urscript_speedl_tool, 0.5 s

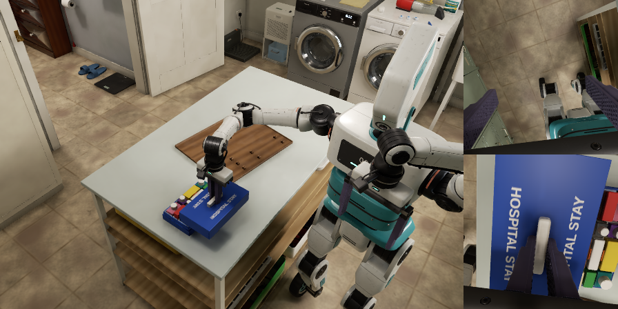R -47 1095 991, 0 100 0, -79 0 61, 15. L 344 776 616, 0 100 0, -67 0 74, 128. Base. Camera 1259, 1 66 75, 100 -1 0

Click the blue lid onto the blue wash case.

speedl(in_tool([-0.006, 0.020, 0.022, 0.00, 0.00, -0.01]), a=5) # right
rq_move(255) # right
speedl(in_tool([0.000, 0.000, 0.000, 0.00, 0.00, 0.00]), a=5) # left
rq_move(0) # left
set_base([0.000, 0.000, 0.000])
